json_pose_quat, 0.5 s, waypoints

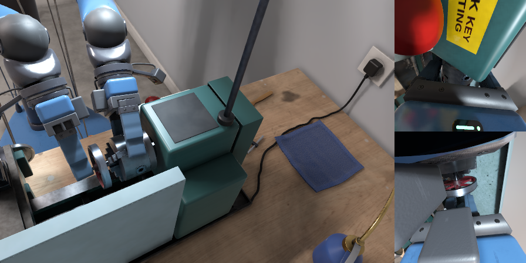R 747 -10 200, 73 8 -68, 68 -1 73, 22. L 744 77 199, 82 -14 -56, 57 0 82, 81. Camera 1053 -46 682, -48 41 -78, 50 85 14
{"right": {"position": [0.747, -0.010, 0.200], "rotation": [0.257, 0.638, 0.657, 0.309], "gripper": 0.022}, "left": {"position": [0.744, 0.077, 0.199], "rotation": [0.374, 0.646, 0.602, 0.282], "gripper": 0.081}}

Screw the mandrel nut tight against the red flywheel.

{"right": {"position": [0.744, -0.010, 0.198], "rotation": [0.433, 0.552, 0.555, 0.447]}, "left": {"rotation": [0.372, 0.650, 0.599, 0.283], "gripper": 0.072}}
